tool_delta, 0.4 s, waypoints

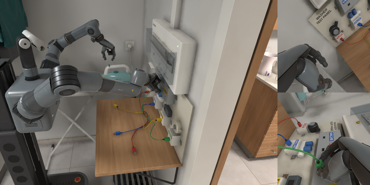R 126 542 981, 65 75 14, 3 -20 98, 5, tips 17 31 123, 25 61 125, 6 45 63, -14 43 56. L -192 498 1327, -5 100 6, -98 -4 -18, 18, tips 16 -23 124, 26 -71 125, 6 -43 75, -13 -40 67. Base. Camera 815, 2 50 87, 100 -3 0

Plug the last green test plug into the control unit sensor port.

R496499507500500500495t502521493i498481491m500500501r500500500 L500499500500500500501t500500500i500499500m500500500r500500499 B500500500
